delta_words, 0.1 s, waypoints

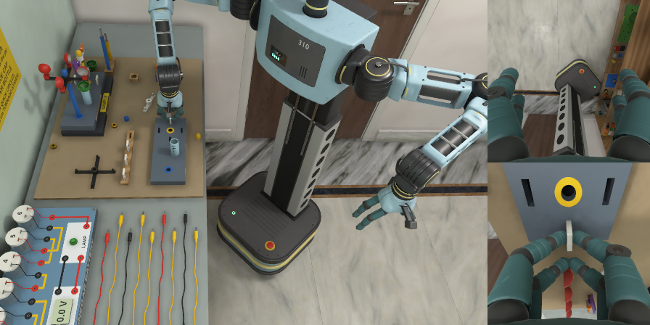R -173 1076 1039, -4 98 21, -100 -3 -7, 2, tips 19 -8 131, 19 10 132, -19 7 130, -19 -6 130. L 442 901 533, 0 100 0, -100 0 -10, 112, tips 19 66 131, 19 -66 131, -19 -66 131, -19 66 131. Base. Camera 1139, 7 79 61, 100 -8 0

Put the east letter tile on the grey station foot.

R down 2 tipaway 0 open 22t500489500i500511499m500510501r500488501 L left 1 tipaway 0 B500500500
